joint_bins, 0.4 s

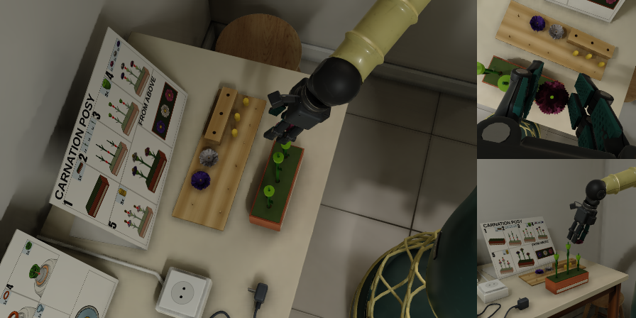R joints 155 39 49 129 -72 -60 69, 591 -115 220, 42 4 -90, 10 -99 0, 45. Torso joints 439. Base. Camera 452 448 1382, 16 -37 -92, -95 -30 -4

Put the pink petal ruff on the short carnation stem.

129 128 127 132 126 129 134 82 128 128 128 128
